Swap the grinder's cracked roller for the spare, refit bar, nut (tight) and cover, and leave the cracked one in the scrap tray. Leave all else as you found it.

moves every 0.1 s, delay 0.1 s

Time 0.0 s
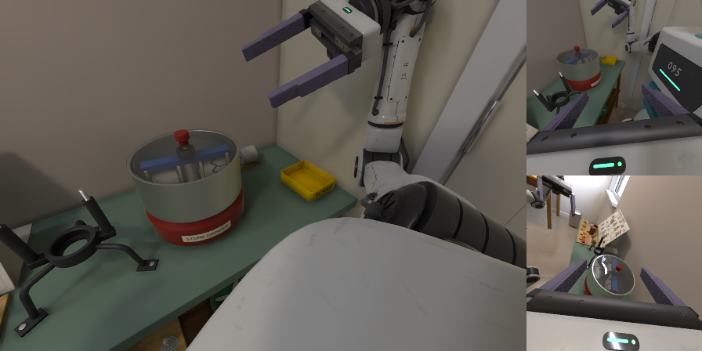C538 R498522345411541481466467588128e563568344 L444545249557542571581484444128e409580162

hold
R500498500 L500498500
R500494500e500494500 L500494500e500494500
R500488500e499488500 L500488500e501488500
R500482500e499482500 L500482500e501482499
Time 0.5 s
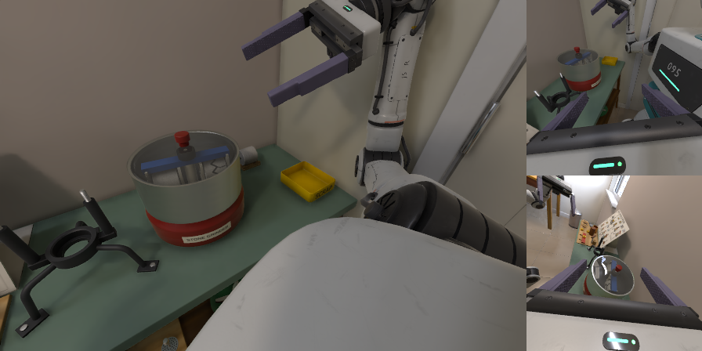C538 R498521345411541481466468588128e563568344 L444545249557542571581484444128e408581162

R500478500e501478500 L500478500e499478500
R500473500e503474501 L500474500e497475502
R500476500e502476501 L500476500e498477502
R500479500e500479500 L500479500e500479501
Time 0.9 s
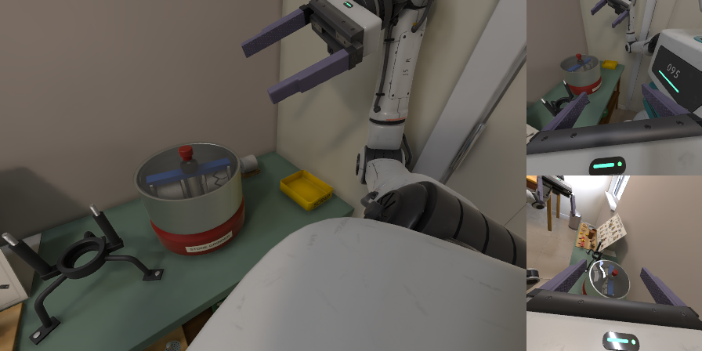C538 R498520345411541481466467588128e563567344 L444543249557542571581484444128e408580162

R500481500e499481500 L500480500e501480500
R500480500e499480500 L500479500e500480499
R500479500e500479500 L501479500e500479500
R500479500e500479500 L500479500e500479500
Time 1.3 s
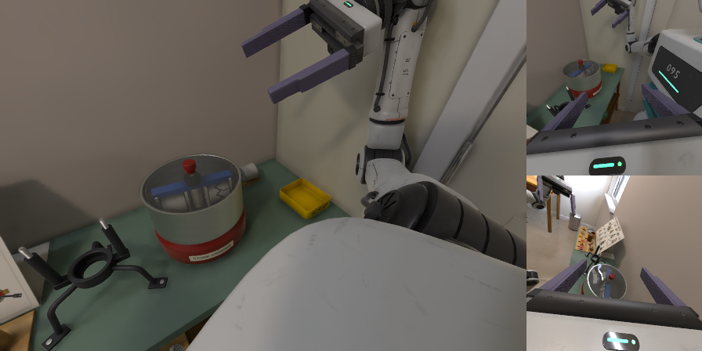C538 R498520345411541481466468588128e563567345 L444543249557542571581484444128e408580162

R500479500e500480500 L500480500e500480500
R500481500e500482500 L500482500e501481499
R500481500e500481500 L500480500e500480500
R500481500e500481500 L500480500e500481500
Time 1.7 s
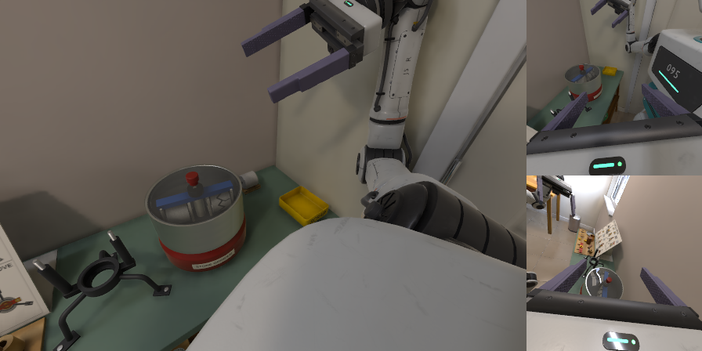C538 R498520345411541481466468588128e563567345 L444543249557542571581484444128e408580162

R500481500e500481500 L500481500e500481500
R500481500e500481500 L500481500e500481500
R500481500e500481500 L500481500e501481500
R500483500e498483499 L500483500e502483498
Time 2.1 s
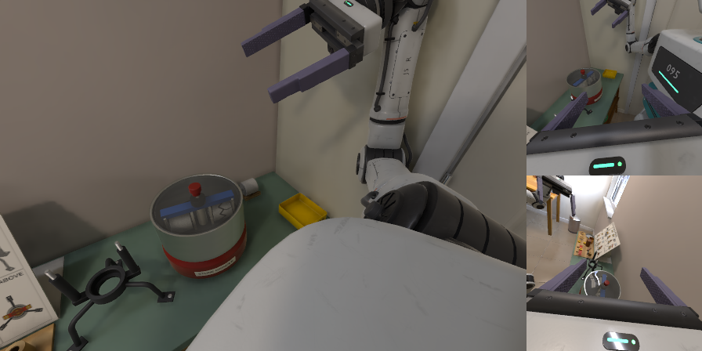C538 R498520345411541481466468588128e563567345 L444543249557542571581484444128e408580162

R500488500e497488498 L500488500e504486497
R500494500 L500494500
hold
hold
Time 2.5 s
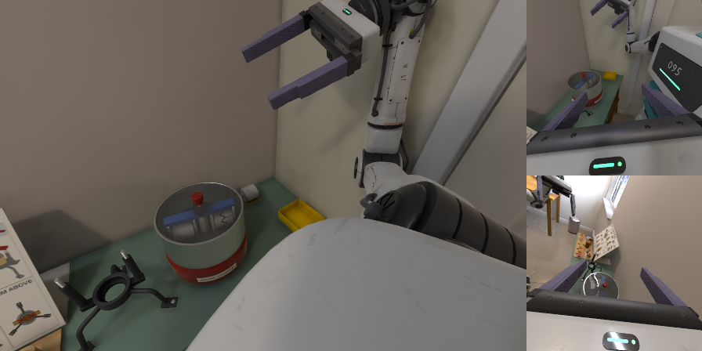C538 R498522345411541481466467588128e562568344 L444545249557542571581484444128e409581162

hold
hold
R500499500
B500500503
B500500513
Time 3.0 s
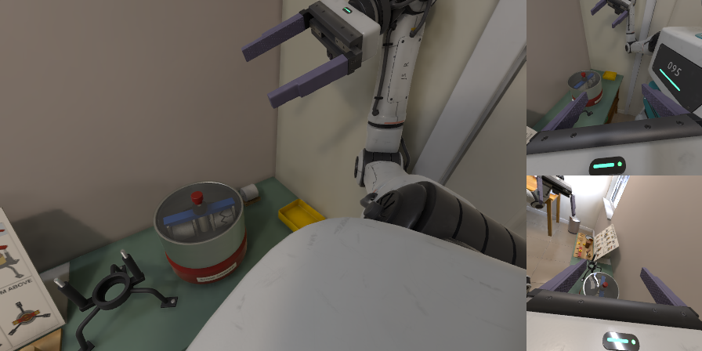C538 R498522345411541481466467588128e563568344 L444545249557542571581484444128e409580162

B500500525
B500500538
R499500500 L499500499 B500500549
R498500500 B500500558
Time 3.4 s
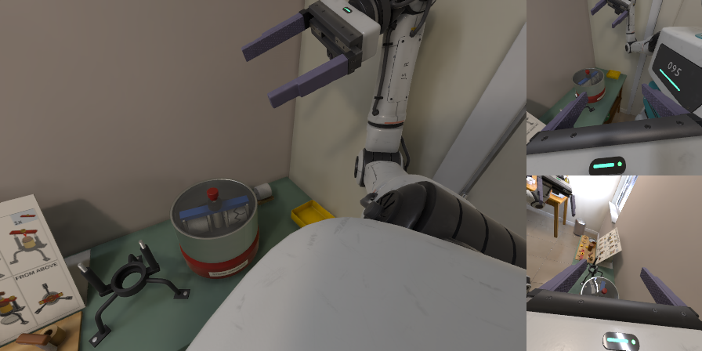C538 R498522345411541481466468588128e565568343 L444545249557542571581484444128e407580164

B500500565
B500500571
B500500574
B500500576
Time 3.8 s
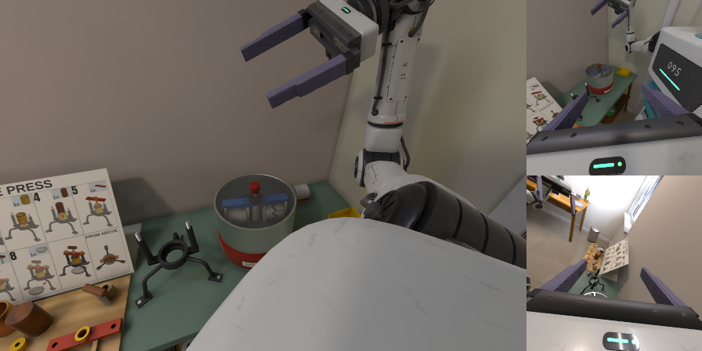C538 R497522345411541481466468588128e566568343 L444545249557542571581484444128e407580165

B500500575
B500500572
B500500566
B500500559
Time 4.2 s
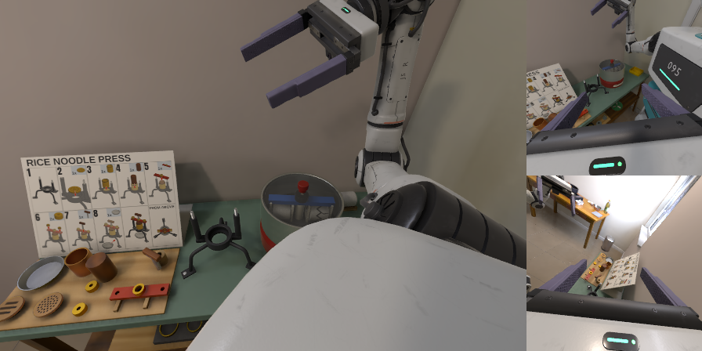C538 R497522345411541481466468588128e566568343 L444545249557542571581484444128e407580164

B500500550
B500500539
R501500500 B500500527
B500500515
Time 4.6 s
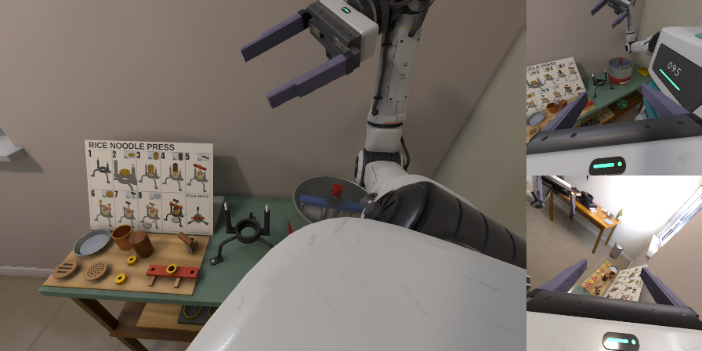C538 R497522345411541481466468588128e564568344 L444545249557542571581484444128e408580163

R502500500 L501500501 B503500505
B513500500
B528500500
B542500500
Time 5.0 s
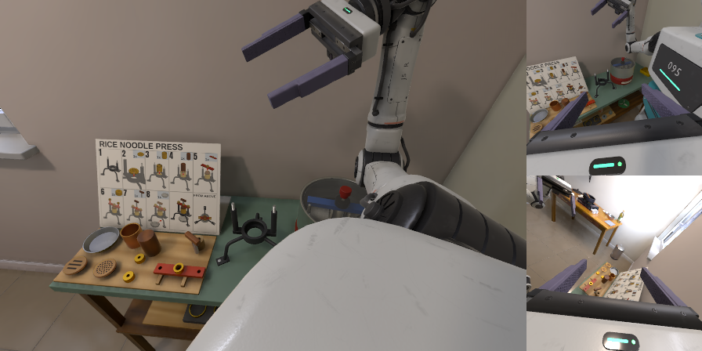C537 R498522345411541481466467588128e563568344 L444545249557542571581484444128e409581161

R496501502 B552500501
B557500501
B557500501
B552500500
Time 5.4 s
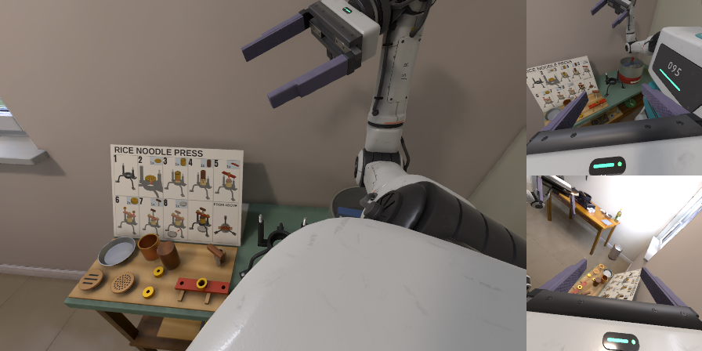C538 R497522345411541481466467588128e565568342 L444545249557542571581484444128e411580160

B542500500
B529500500
B514500500
B503500497
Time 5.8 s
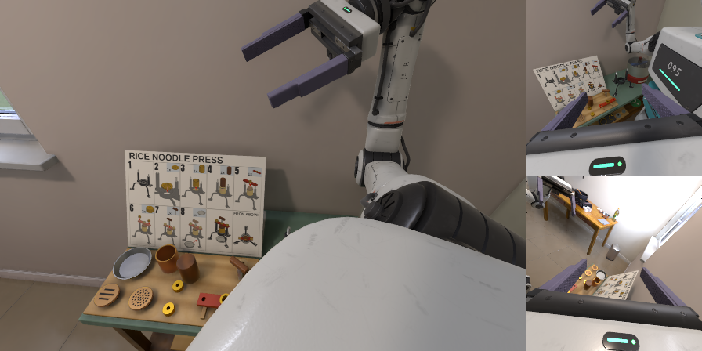C538 R498522345411541481466468588128e564568343 L444545249557542570581484444128e410580161

B498500490
B498500481
B500500472
R500500501 B501500463
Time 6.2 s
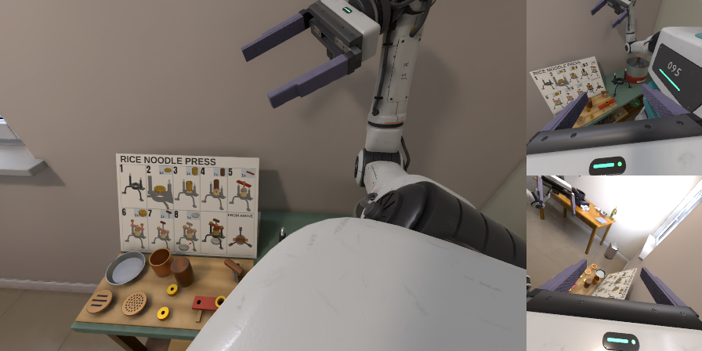C538 R498522345411541481466467588128e561568345 L444545249557542571581484444128e409580161

R501500500 L500500501 B501500455
B500500448
R501500500 B500500441
B500500435
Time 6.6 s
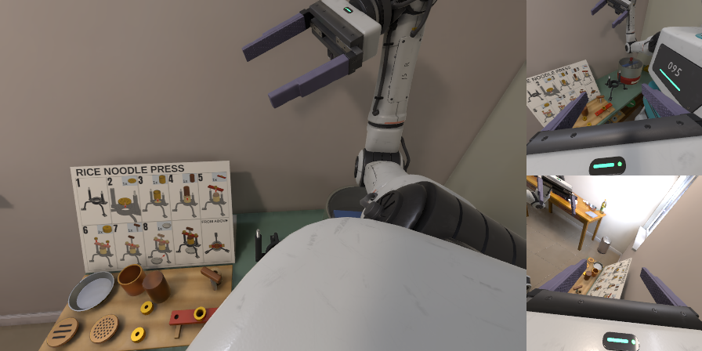C538 R498522345411541481466468588128e560568345 L444545249557542571581484444128e410580160

B500500430
B500500426
R501500500 B500500423
B500500420
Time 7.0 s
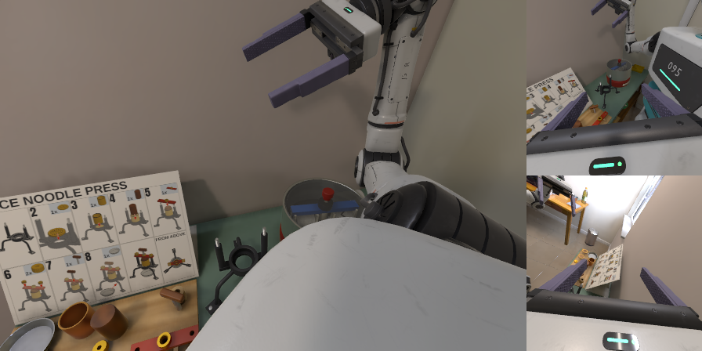C538 R498522345411541481466467588128e559568345 L444545249557542571581484444128e410580159

B500500419
B500500419
B500500420
B500500422
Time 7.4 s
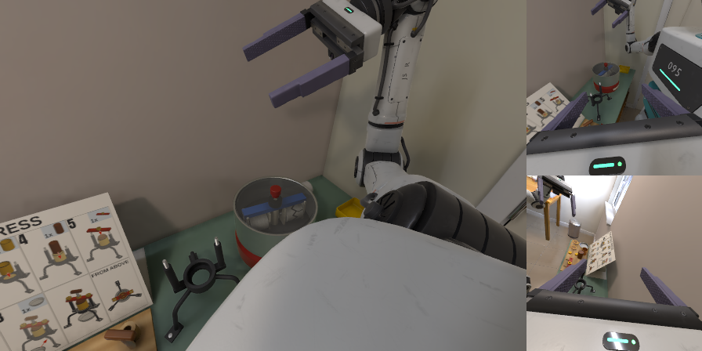C538 R498522345411541481466467588128e559568345 L444545249557542570581484444128e410580159

B500500425
B500500429
B500500433
B500500439
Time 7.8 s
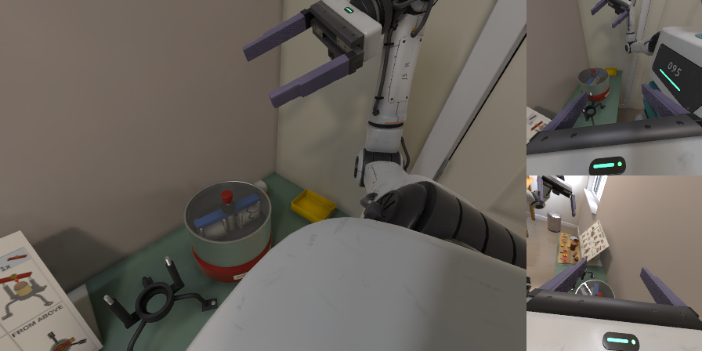C538 R498522345411541481466467588128e559568345 L444545249557542570581484444128e410580159

B500500446
R499500500 B500500453
B500500461
B500500470
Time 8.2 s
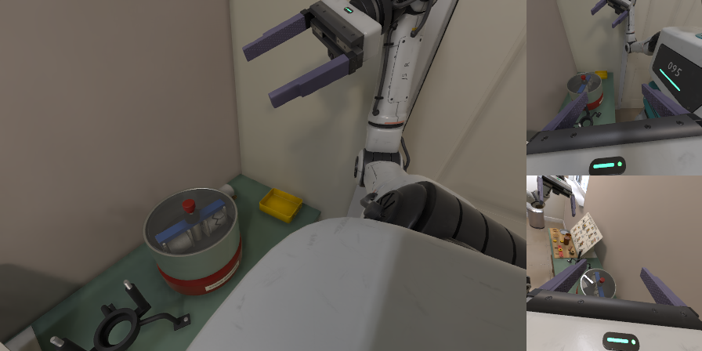C538 R498522345411541481466467588128e561568345 L444545249557542570581484444128e409580160

B500500478
R499500499 B500500487
L500500499
R499500500
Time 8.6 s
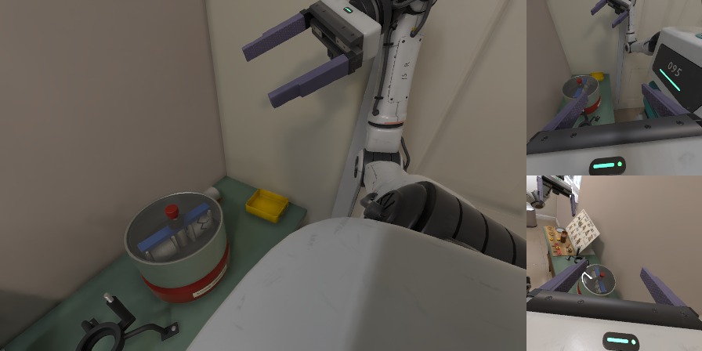C538 R498522345411541481466467588128e562568344 L444545249557542571581484444128e408580162

hold
hold
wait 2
R499500500
R496501501498501499500
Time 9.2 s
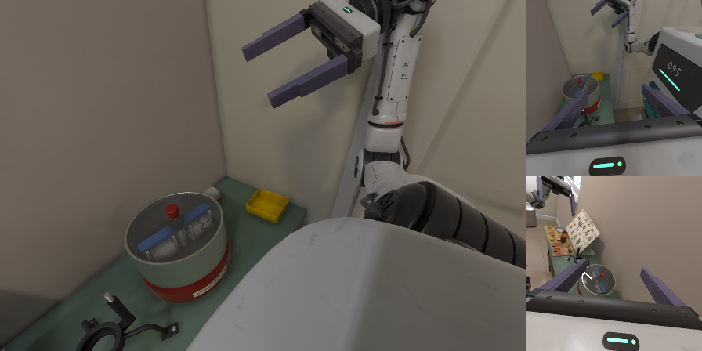C538 R498522345411541481466468588128e563568344 L444545249557542571581484444128e409580162

R493502501497502497500e498497502
R490503502496503495500e498495503
R487504502494505494500e498494503
R484506503493506494500e497494503
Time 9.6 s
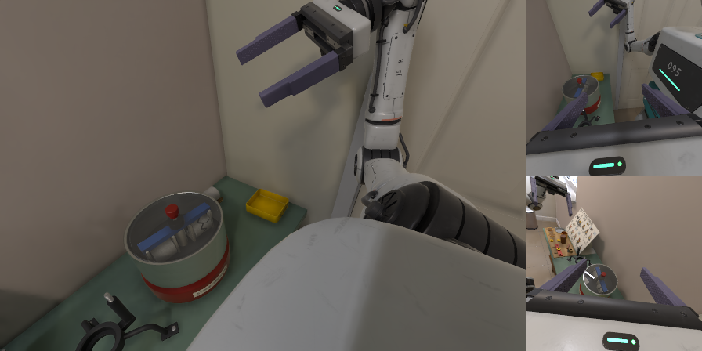C538 R494523346412545482468474591128e562566345 L444545249557542571581484444128e409580162

R482507504492507493500e498494503
R481509505491509492500e497490504
R480511505491510491500e497490504
R478513506491512490500e498489504
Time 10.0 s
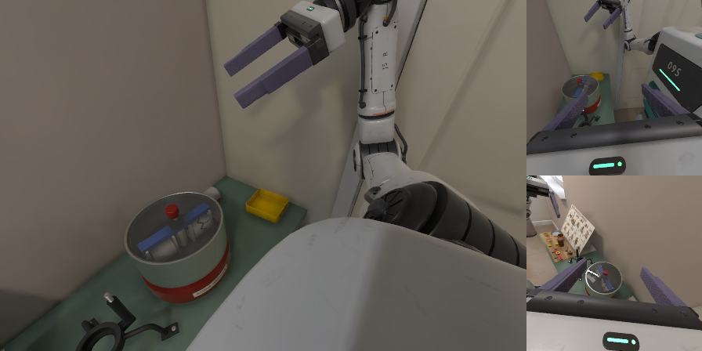C538 R486526347416553486477489597128e561563346 L444545249557542571581484444128e409580162

R478515508490514490500e497487504
R479517509490515490500e499489503
R480519510490517490500e499488503
R482522511491519490500e498488503
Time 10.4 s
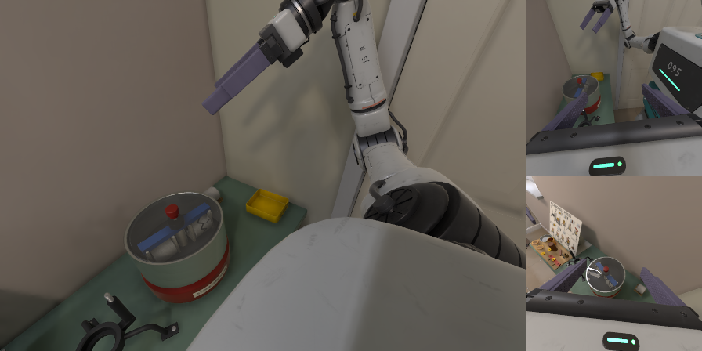C538 R476534351424565494498506600128e561558348 L444545249557542571581484444128e409580162

R483523513492520490500e498488503
R486525514492521491500
R489526516493521492500
R493528517494522492500e504487500
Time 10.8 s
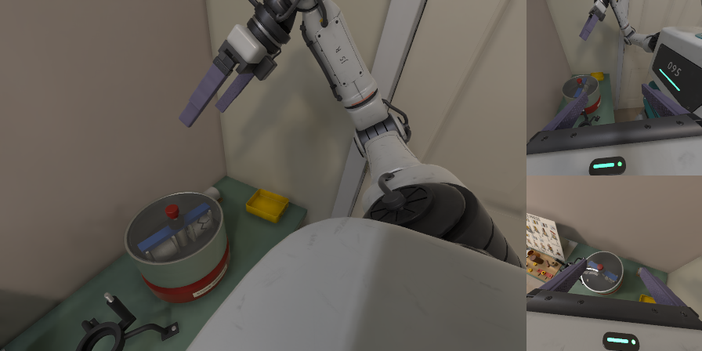C538 R470544357435576507530517594128e561552349 L444545249557542571581484444128e409580162

R496528518494523493500e504489500
R499528519495523494500e505490500
R502528519496523495500e507490499
R506528519497522496500e508490498
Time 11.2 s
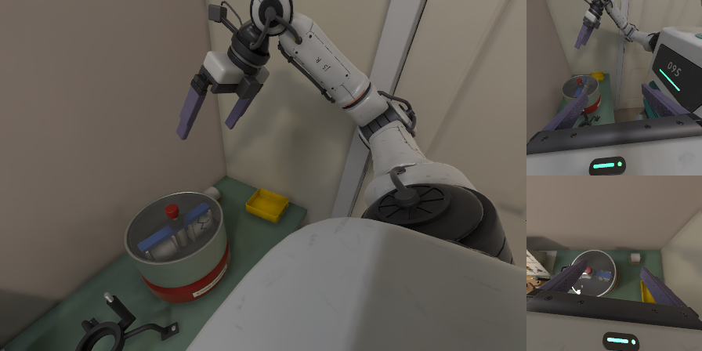C538 R468556365449583521562519576128e562547349 L444545249557542571581484444128e409580162

R508528519498521497500e509490498
R510526518499520498500e508493497
R511524517499519498500e507495498
R512524515499518498500e506496498
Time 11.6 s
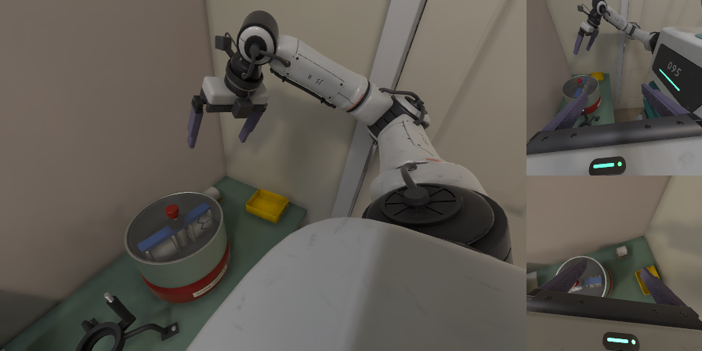C538 R473570374463586534585518549128e566543348 L444545249557542571581484444128e409581162

R513522514499517499500e507496498
R513520513500515500500e507497498
R512517511500512500500e506498497
R511514509500510500500e505498498
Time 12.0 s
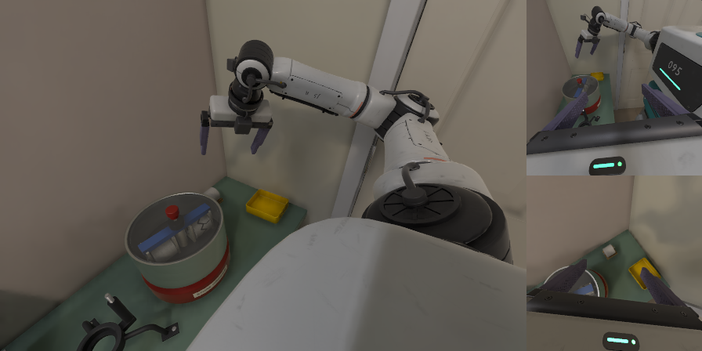C538 R478578379471587541594517530128e568542347 L444546249557542571581484444128e409581162

R509513507500509500500e504498498
R508510505500507500500
R506507504500505500500
R503504502500503500500
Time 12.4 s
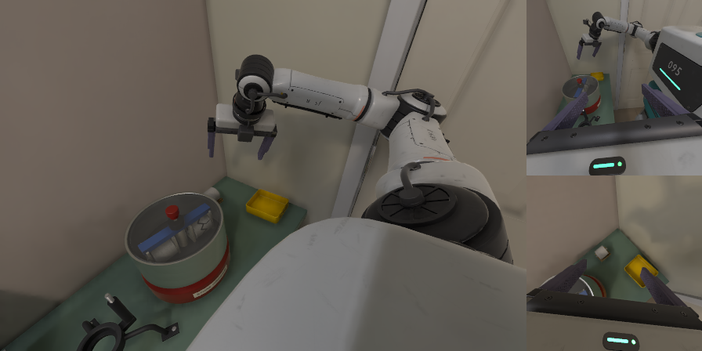C538 R481583382476587544597517518128e570541346 L444546249557542571581484444128e409581162

R501502501
hold
hold
L500500502500500500460
L501504511499499500460
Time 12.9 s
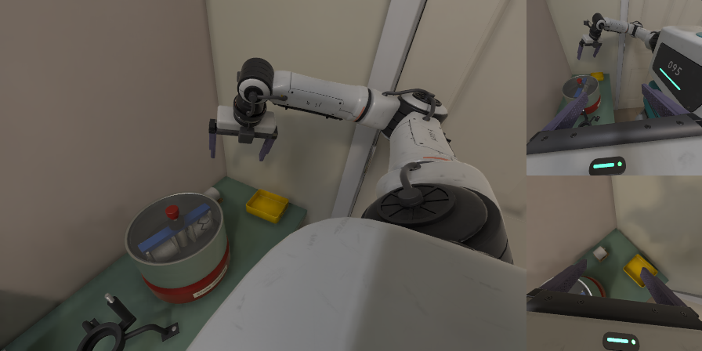C538 R482584382477587544597517516128e571541346 L444546249557542571581484444128e409581162

L502508523498498500460
L503511536496496501500
L503514546495494501500
L503517551494493501460
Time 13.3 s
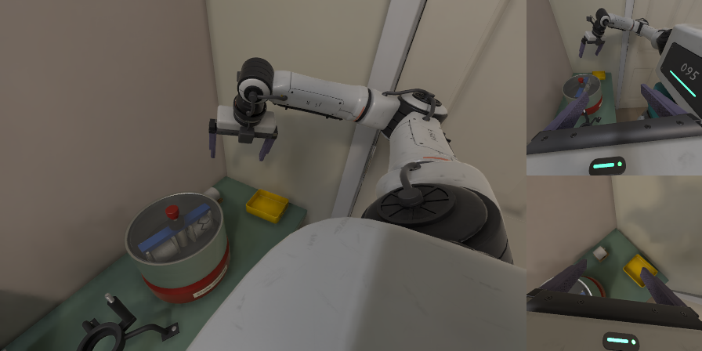C538 R482584382477587544597517517128e571541346 L445549259555545571583482447113e408580168

L502518553493492502465
L502517553494492502500e501493540
L503517553495492502500
L503518553494491504500
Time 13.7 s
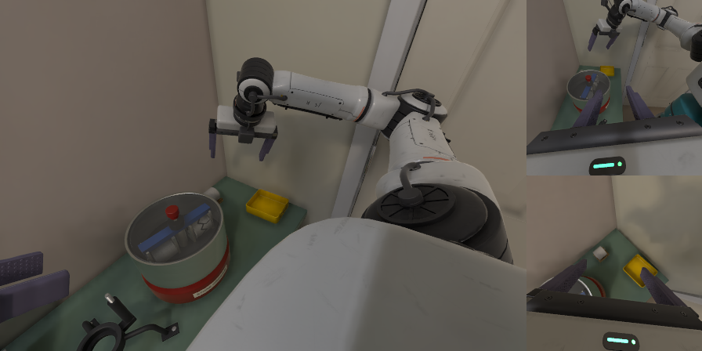C538 R482584382477587544597517517128e571541346 L446556281547553571588479458056e406576184

L501518552492490506500
L500516548491488508500
L499515543491486509500
L499515540491485510500
